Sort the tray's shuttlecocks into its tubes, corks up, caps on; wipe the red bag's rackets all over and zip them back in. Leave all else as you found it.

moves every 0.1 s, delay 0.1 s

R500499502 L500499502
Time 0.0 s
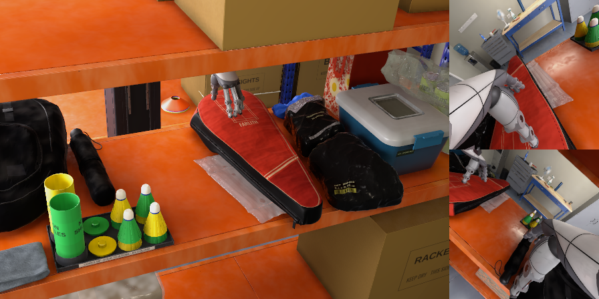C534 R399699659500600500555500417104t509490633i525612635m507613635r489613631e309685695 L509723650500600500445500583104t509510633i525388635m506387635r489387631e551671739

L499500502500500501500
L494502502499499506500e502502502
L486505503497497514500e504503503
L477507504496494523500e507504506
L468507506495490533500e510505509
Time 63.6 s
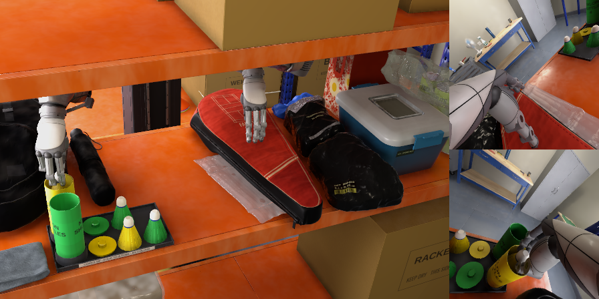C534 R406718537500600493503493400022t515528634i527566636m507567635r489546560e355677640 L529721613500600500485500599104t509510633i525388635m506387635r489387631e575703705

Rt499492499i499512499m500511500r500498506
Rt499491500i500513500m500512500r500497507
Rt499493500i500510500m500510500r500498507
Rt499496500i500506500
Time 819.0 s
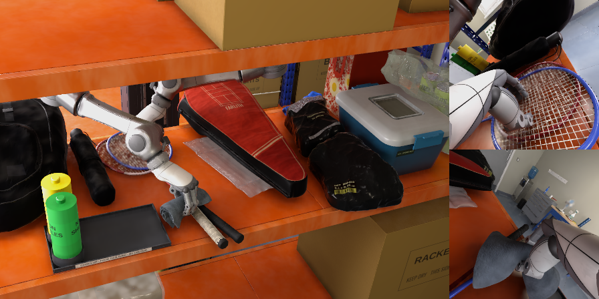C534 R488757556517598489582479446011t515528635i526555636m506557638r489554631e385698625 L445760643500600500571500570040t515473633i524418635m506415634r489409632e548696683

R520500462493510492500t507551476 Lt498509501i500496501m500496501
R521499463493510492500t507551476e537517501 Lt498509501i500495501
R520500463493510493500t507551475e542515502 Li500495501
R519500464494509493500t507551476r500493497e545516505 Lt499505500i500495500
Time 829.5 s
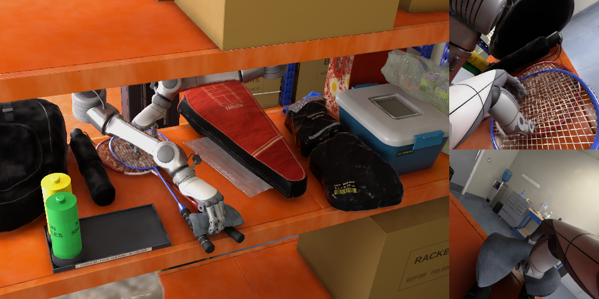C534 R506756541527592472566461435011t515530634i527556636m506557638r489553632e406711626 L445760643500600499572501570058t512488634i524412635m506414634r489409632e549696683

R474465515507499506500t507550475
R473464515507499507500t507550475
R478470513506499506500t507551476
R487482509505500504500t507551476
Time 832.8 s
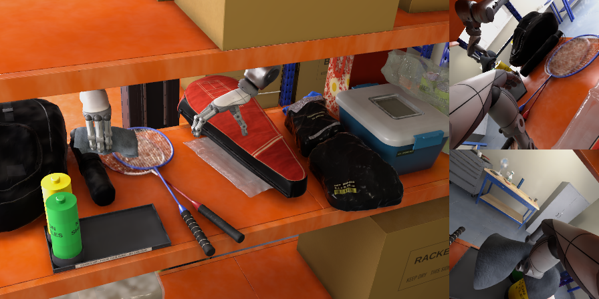C534 R433701551504598478522478405011t515528635i526555636m506557638r489553632e353667641 L507724607495598481595511529104t507525626i525372625m506371625r489371621e574678700

R500499502t507551476
Rt507551476
Rt507551476
Rt507551476
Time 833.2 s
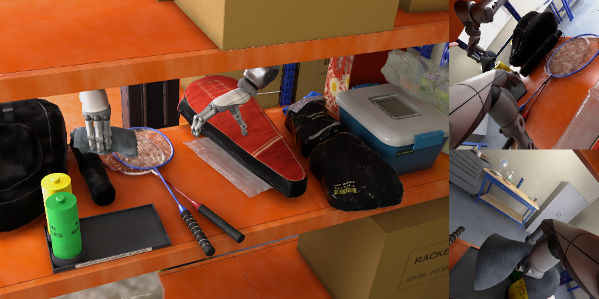C534 R432701551505598478521478405011t515528635i526555636m506557638r489553632e353667641 L507724607495598480595511529104t507525626i525372625m506371625r489371621e574678699

Rt507551476
Rt507551476 B500499502
Rt507551476 B500491512
Rt507551476 B499479530
Rt507551476 B499467547
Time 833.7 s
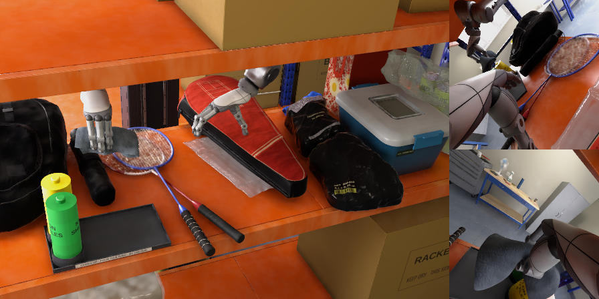C534 R434701550505597478523478405011t515528635i526555636m506557638r489553632e353667639 L508724607495598480595511530104t507525626i525372625m506371625r489371621e574678700

Rt507551476 B500461556
Rt507551476 B500461555
Rt507551476 B499468545
Rt506548479i492473486m499482490 B499481528
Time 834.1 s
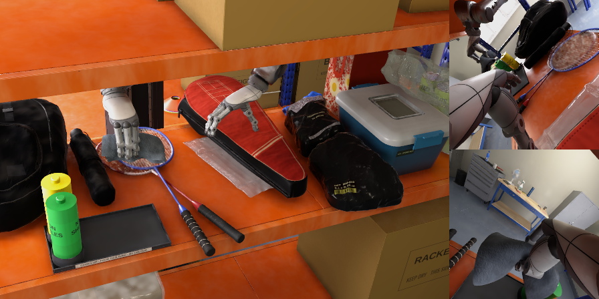C534 R453702543508598479536478409011t515529635i526555636m506556638r489552631e360667619 L517724611498598480589510544104t507525626i525372625m506371625r489371621e568678713

Rt507551476i491471485m499481489
Rt507551475
R502497503500499500500t507551475
R499499501t507551475
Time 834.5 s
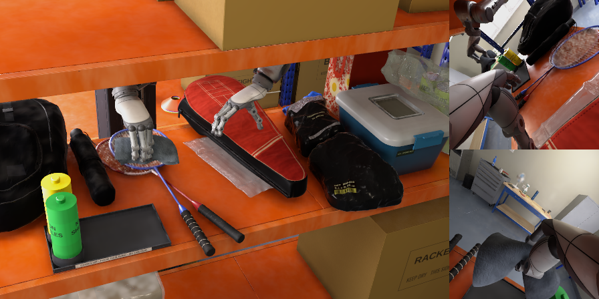C534 R460701542509598480540478411011t515529635i526555636m507556638r489552631e363667613 L521724613499598480587511548104t507525626i525372625m506371625r489371621e567678718

Rt507551475
R498500500500499500500t507551475
Rt507551475
Rt507551475
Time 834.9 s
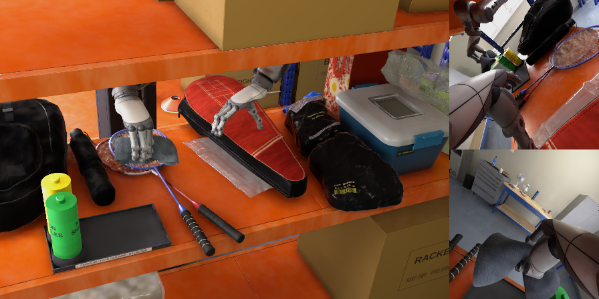C534 R459702542509598480540478411011t515529635i526555636m507556638r489552631e363667613 L521724612499598480587510548104t507525626i525372625m506371625r489371621e567678717

Rt507551475
Rt507551475
Rt507551475
R498499501t507551475
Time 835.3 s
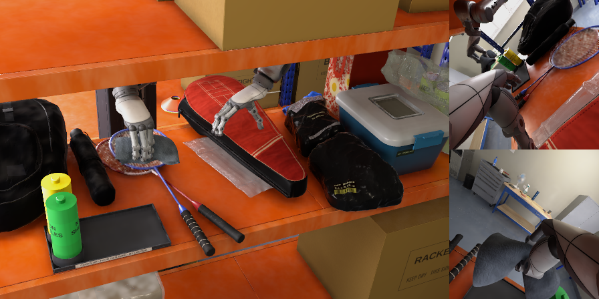C534 R460701542509598480540478411011t515529635i526555636m507556638r489552631e363667613 L521724613499598480587511548104t507525626i525372625m506371625r489371621e567678717

R488498497t507551475
R475498491t507551475
R461498485t507551475
R451498480t507551475
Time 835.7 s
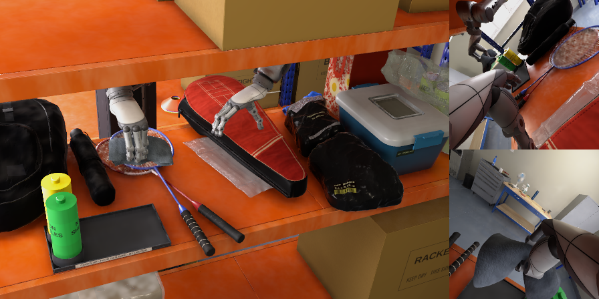C534 R454702540509598480540478411011t515529635i526555636m507556638r489552631e360667615 L521724613499598480587511548104t507525626i525372625m506371625r489371621e567678717

R447498479t507551475
R447498479t507551475
R448498479t507551475
R448499478499499500500t507551475
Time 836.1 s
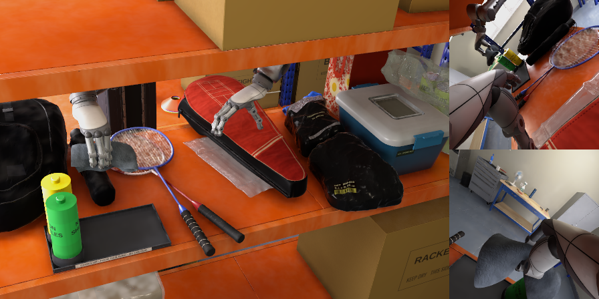C534 R432701532509598480540478411011t515529635i526555636m507556638r489552631e348665621 L521724613499598480587511548104t507525626i525372625m506371625r489371621e567678717

R448500478t507551475e486496510
R448500478t507551475e490496508
R447500477t507551475e494497505
R448501477t507551475
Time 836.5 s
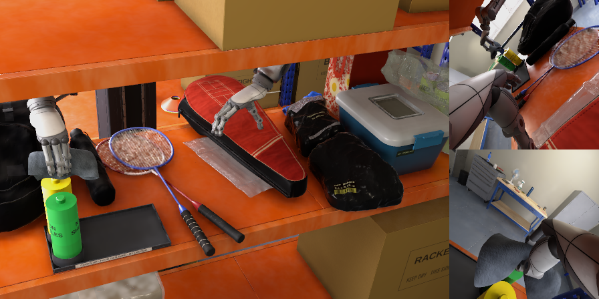C534 R410702522509597480541477411011t515529635i526555636m507556638r489552631e341663627 L521724613499598480587511548104t507525626i525372625m506371625r489371621e567678717

R448501477t507551475
R449504478t507551475
R456514480501499501500t507551475
R466527482503499502500t507551475
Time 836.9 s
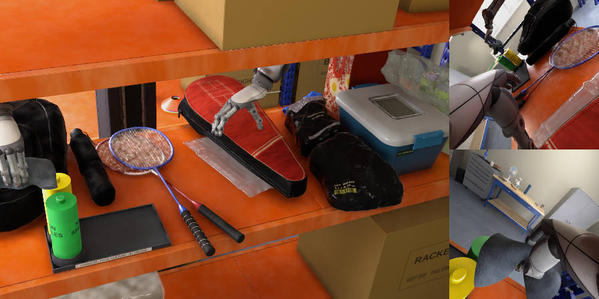C534 R387703513510597480540478411011t515529635i526555636m507556638r489552631e339664628 L521724613499598480587511548104t507525626i525372625m506371625r489371621e567678717

R480542486505498504500t507551475
R493551491506498504500t507551475
R499555494507498504500t507551475
R500554495506498505500t507552475
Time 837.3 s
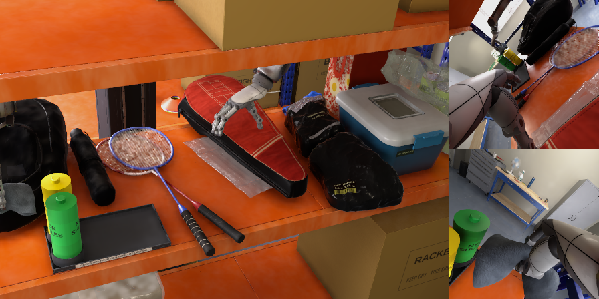C534 R377720506507599487543485411011t515528635i526555636m507556637r489552631e345670622 L521724613499598480587511548104t507525626i525372625m506371625r489371621e567678717

R500547497505498504500t507552475e527523483
R499539499t507552475
R500531501501499501500t507552475
R500530503t507552475
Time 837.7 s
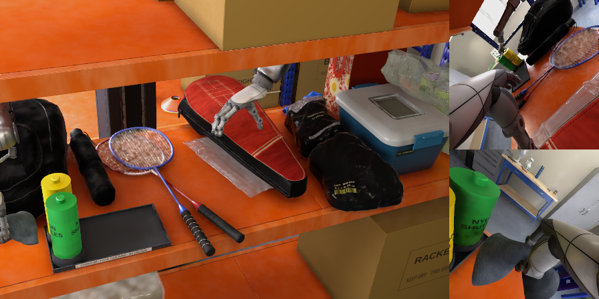C534 R376741504503600494545493411011t515528635i526554636m507556637r489552631e353679616 L521724612499598480587511548104t507525626i525372625m506371625r489371621e567678717

R501528502501500501500t507552475
R500527502t507552475
R501526503t507552475
R500522503t507552475
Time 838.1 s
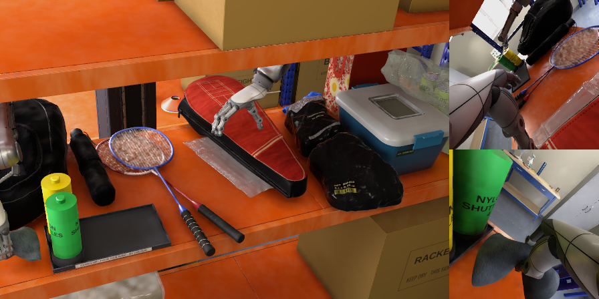C534 R376754504503600495544495411011t515528635i526554636m507555637r489551631e355686614 L521724613499598480587511548104t507525626i525372625m506371625r489371621e567678718

R501513503t507552475
R500503503t507552475
Rt507552475
Rt507552475
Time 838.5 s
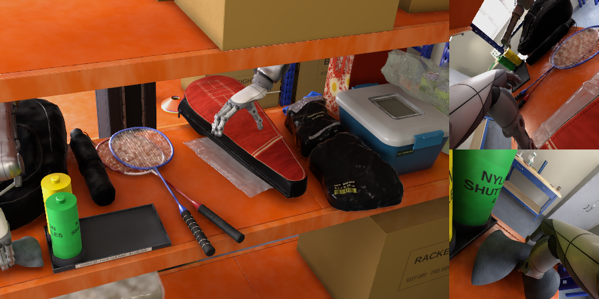C534 R376761504503600495544494411011t515528635i526554636m507555637r489551631e357690614 L521724613499598480587511548104t507525626i525372625m506371625r489371621e567678718

Rt507552475
R501498502501499501500t507552475
R501498502500500500500t506548479i493476488m498485492r500498498
R501498503500500500500t502527492i498499499m499504498r499514502
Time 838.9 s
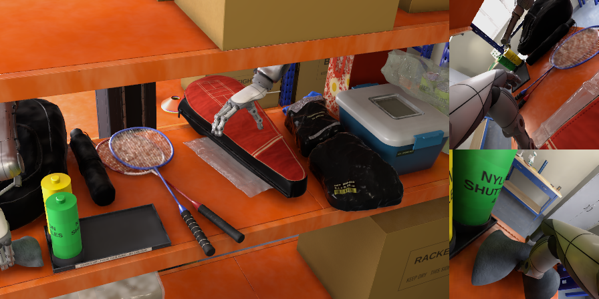C534 R376761504502600495544495411011t515528635i526554636m507556637r489551631e357690614 L521724613499598480587511548104t507525626i525372625m506371625r489371621e567678717

Rt498496499i500524501m500526499r499533502
Rt497481499i501531500m500529499r500535501
Rt496476499i499528497m499523497r500526498
Rt497481499i498521497m499517498r500513498
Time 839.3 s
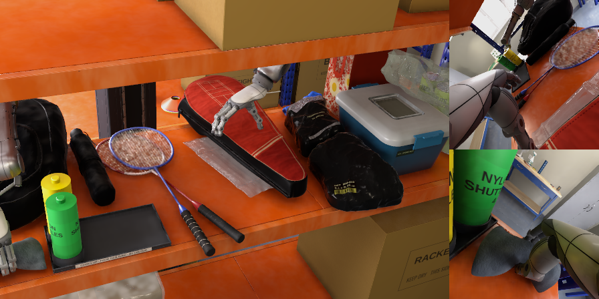C534 R376761504502600495544495411047t513519634i526581637m507582637r489585633e357690614 L521724613499598480587511548104t507525626i525372625m506371625r489371621e567678717

Rt499495500i499508499m500508499r500504499
Rt500501500i500501500m500503500
hold
Rt500502500
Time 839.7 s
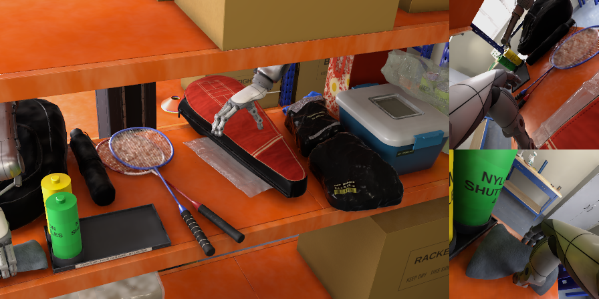C534 R376761504502600495544495411067t512509634i525592635m506592635r489592631e357690614 L521724613499598480587511548104t507525626i525372625m506371625r489371621e567678717

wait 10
R500493502
R500482502
R500470503
R500462503e500483500
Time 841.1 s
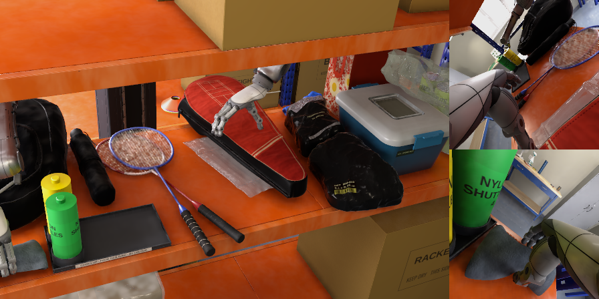C534 R376758504502600495545495411066t512510634i525592635m506592635r489592631e356688614 L521724613499598480587511548104t507525626i525372625m506371625r489371621e567678717

R501458503e501482500
R501458502e503484500
R501462502
R500469502
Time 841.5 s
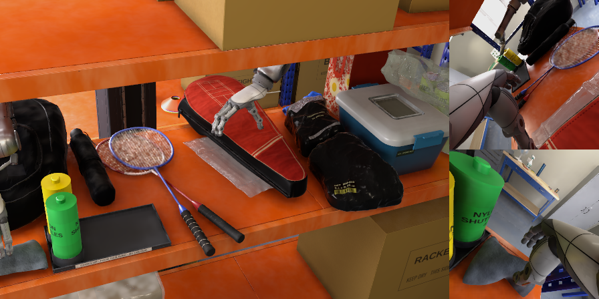C534 R376742504502600495544495411066t512510634i525592635m506592635r489592631e354680615 L521724613499598480587511548104t507525626i525372625m506371625r489371621e567678718

R500479502
R500489502
hold
hold
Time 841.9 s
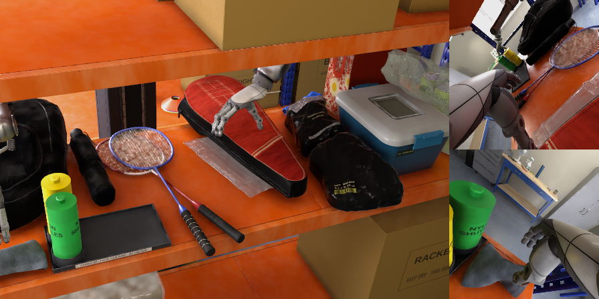C534 R376733504502600495544495411066t512510634i525592635m506592635r489592631e354677616 L521724613499598480587511548104t507525626i525372625m506371625r489371621e567678717

R500499503
hold
hold
hold
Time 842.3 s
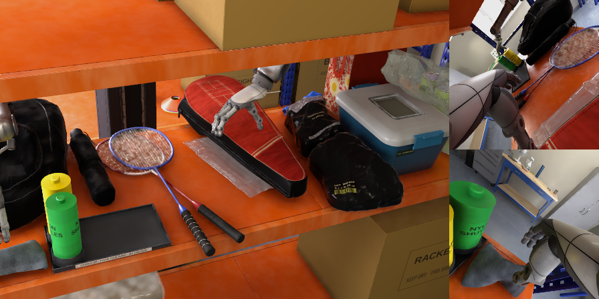C534 R376733504502600495544495411066t512510634i525592635m506592635r489592631e353676616 L521724613499598480587511548104t507525626i525372625m506371625r489371621e567678717

hold
R501498503
R501497504
R500497503
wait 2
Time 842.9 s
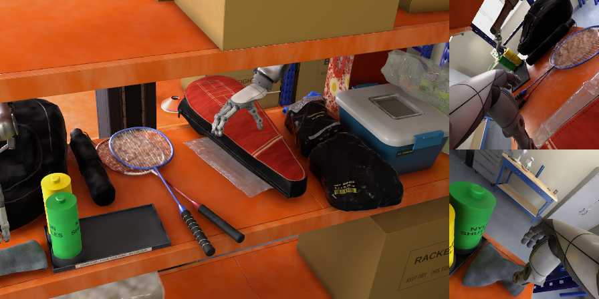C534 R376733505502600495544495411066t512510634i525592635m506592635r489592631e353676616 L521724613499598480587511548104t507525626i525372625m506371625r489371621e567678717

R501485505497500499500t500501500i500498500m500499500r500499500 L503503495
R501469508495501497500t501505500i500494500m500495500r500495500 L506506489
R501453511493502496500t501508500i500491500m500492500r500492500 L507507487
R504448512492501496500t502510500i500495500m500490500r500490500 L508506487
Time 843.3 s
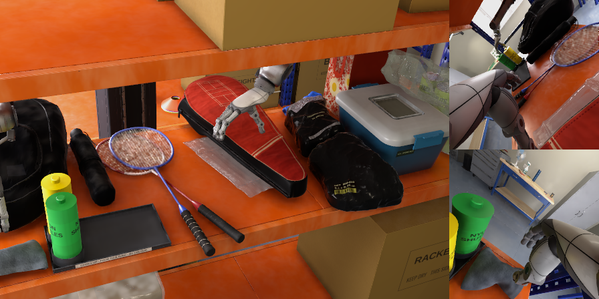C534 R377725506504599491543490410060t512513634i525588635m506589635r489589631e349673619 L522726609499598480587511548104t507525626i525372625m506371625r489371621e565679715

R513451516492499496500t501504500i500495500m500495500r500495500 L508507487
R525461520495497497500t500503500i500496500m500495500r500496500 L508508486499499500500
R538476524499494499500t500499500i500500501m501500500 L509509485
R547488527501492500500t501511499i499495500m500497500r500498500e502494501 L509509485
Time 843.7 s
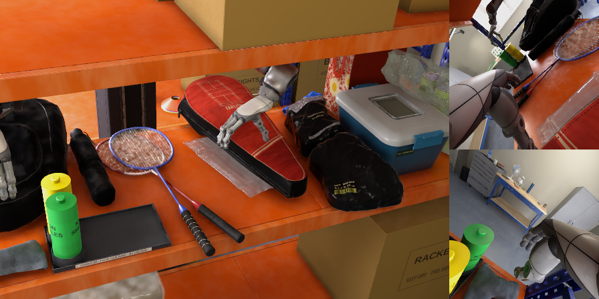C534 R385707512509598481545479413046t513519634i525581635m506581635r489582631e340665626 L525729603499598480587511549104t507525626i525372625m506371625r489371621e561683710

R551495528502491501500t500501500i500499500m500499500e507496496 L508508486500499499500
R551495528503490501500t500501500i500497499m500499500e511498493 L508507486
R551496529503489501500i500501500 L508506486
R550497528503489501500 L507507486
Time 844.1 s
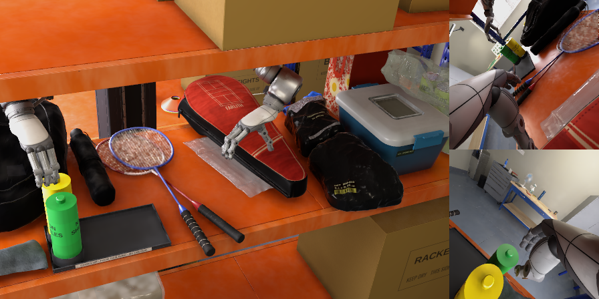C534 R406704522509598485556483419041t514522634i525579635m506580635r489580631e341663626 L529733595499598480586510549104t507525626i525372625m506371625r489371621e555685704

R547503527503486502500 L507507487
R542508525503483502500 L506506489
R534514521503482502500 L503503494
R527516518502481501500
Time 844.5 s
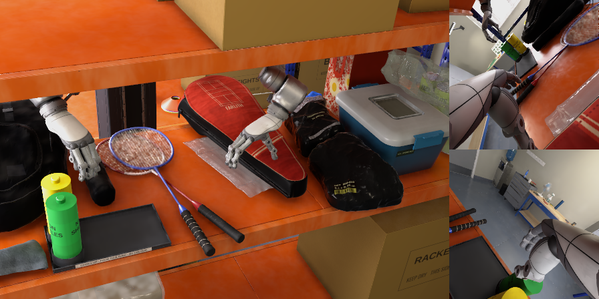C534 R426707532509599491573488433042t514522634i524580635m507580635r489580631e346664623 L532736589499598480586511549104t507525626i525372625m506371625r489371621e547687697

R521518516502481501500
R519519515502481502500
R518519514503481502500
R518520513503481502500e524511487
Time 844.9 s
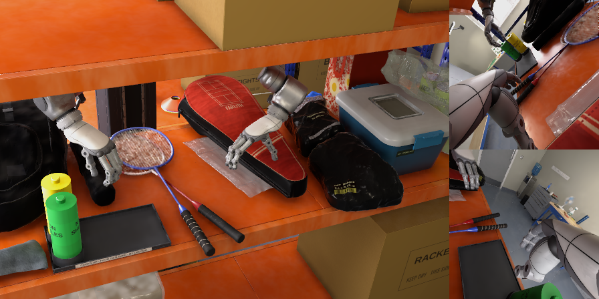C534 R435715538508600497589492455042t514522634i524580635m507580635r489580631e352668618 L532736589500598480586510549104t507525626i525372625m506371625r489371621e546687696

R519520513502481502500
R519519514502481502500
R518519514502481502500 L500498503
R518519514502481502500
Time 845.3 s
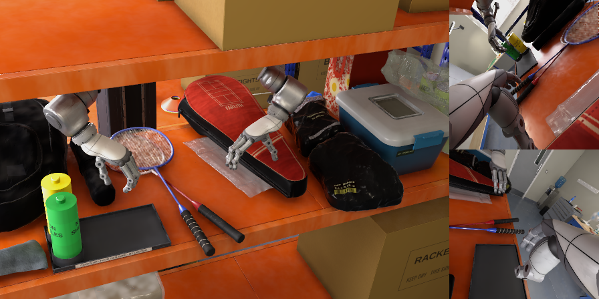C534 R443724543505600502598495481042t514522634i524580635m507580635r489580631e360672614 L532736589500598480586510550104t507525626i525372625m506371625r489371621e546687696

R519519514502481502500
R518520514502481502500
R518520514502481502500
R518519514502482502500
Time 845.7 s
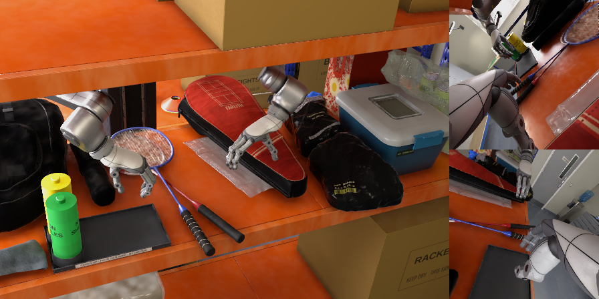C534 R451733548502600506600498510042t514522634i524580635m507580635r489580631e371679609 L532736589500598480586510550104t507525626i525372625m506371625r489371621e546687696

R517516513502484502500
R514513511502487502500e534509494
R508507507501492501500
hold
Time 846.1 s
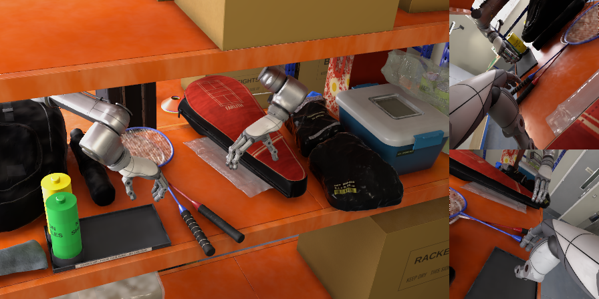C534 R457740552497600509595500531042t514522634i524580635m507580635r489580631e382684606 L532736589500598480586510550104t507525626i525372625m506371625r489371621e546687696

hold
hold
hold
hold
B500501505
